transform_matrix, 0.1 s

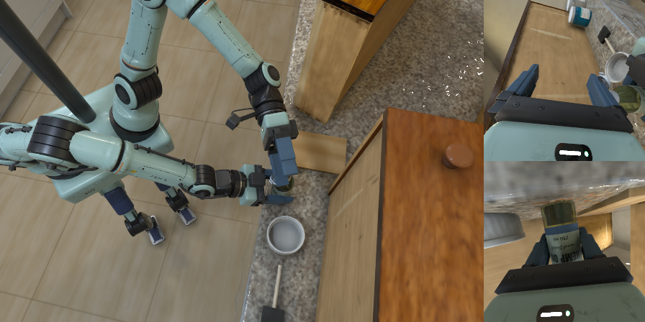R 421 357 58, 46 81 -36, -87 50 0, 56. L 437 320 225, 91 -37 -17, -16 7 -98, 94. Camera 597 114 815, -36 23 -90, 55 84 -1
right matrix: -0.180 -0.867 0.464 0.421 -0.309 0.498 0.810 0.357 -0.934 0.002 -0.358 0.058; gripper: 0.056
left matrix: -0.374 -0.160 0.914 0.437 -0.928 0.067 -0.368 0.320 -0.002 -0.985 -0.173 0.225; gripper: 0.094

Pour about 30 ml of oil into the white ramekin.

right matrix: -0.181 -0.867 0.464 0.421 -0.311 0.498 0.809 0.357 -0.933 0.002 -0.360 0.057; gripper: 0.046
left matrix: -0.374 -0.160 0.913 0.438 -0.927 0.066 -0.368 0.319 -0.001 -0.985 -0.173 0.225
